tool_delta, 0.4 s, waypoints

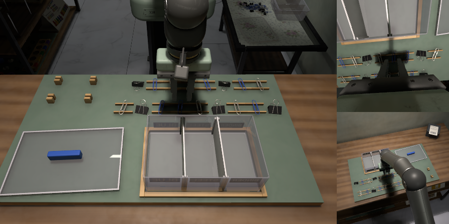R 30 437 416, 0 100 0, -100 0 1, 24. Camera 519, 0 77 64, 100 0 0

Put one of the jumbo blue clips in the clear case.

R493502545500499499500
